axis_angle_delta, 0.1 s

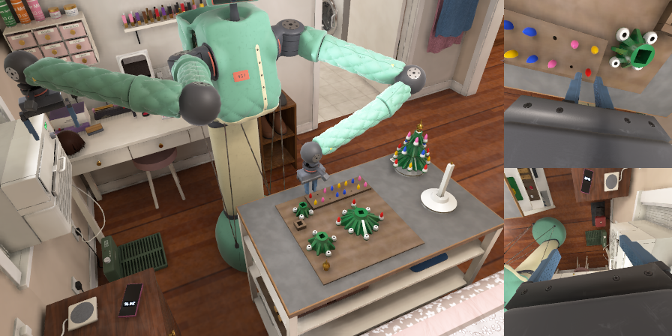R 290 -752 1393, 0 0 -100, 0 -100 0, 110. L 506 68 865, 0 0 -100, -10 -100 0, 24. Base. Camera 1425 -605 1977, -70 31 -65, 47 88 -9

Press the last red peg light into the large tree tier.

right position: 0.0 -0.1 0.0
left position: 0.1 0.0 -1.0; rotation: -0.17 0.95 -0.26 0.1
base: 0.0 0.0 0.0
